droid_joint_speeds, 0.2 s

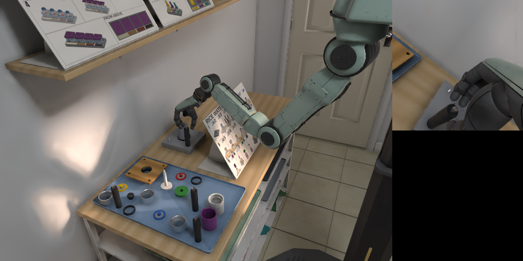R joints 7 25 93 10 -83 -15, 721 -21 143, 0 0 -100, 99 17 0, 34, tips 15 30 148, 31 82 150, 8 83 150, -13 49 72. Torso joints 680. Base. Camera -70 902 877, 53 -66 -53, -80 -59 -6

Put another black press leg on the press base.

[0.00, 0.10, 0.15, 0.00, -0.25, 0.04, 0.68, 0.007, 0.004, 0.002, 0.003, -0.005, 0.001, 0.000, 0.000, 0.000, 0.000, -0.001, 0.014, 0.000, 0.000, 0.000, 0.00]
